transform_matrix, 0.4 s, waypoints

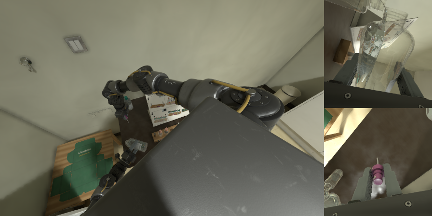R 599 -148 152, 0 0 -100, 56 -83 0, 21. L 389 -95 108, 27 -96 2, 7 4 100, 62. Base. Head -44 54. Camera 103 -51 864, 42 -41 -81, -70 -72 0
right matrix: 0.827 0.562 -0.004 0.599 0.562 -0.827 -0.001 -0.148 -0.004 -0.001 -1.000 0.152; gripper: 0.021
left matrix: 0.959 0.074 0.274 0.389 0.272 0.037 -0.962 -0.095 -0.081 0.997 0.015 0.108; gripper: 0.062
base: 0.000 0.000 0.000
head: -0.771 0.950

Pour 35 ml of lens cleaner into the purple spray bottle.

right matrix: 0.827 0.562 -0.004 0.599 0.562 -0.827 -0.002 -0.148 -0.004 -0.001 -1.000 0.152; gripper: 0.012
left matrix: 0.959 0.077 0.274 0.389 0.272 0.040 -0.962 -0.095 -0.085 0.996 0.018 0.108; gripper: 0.056
head: -0.768 0.949
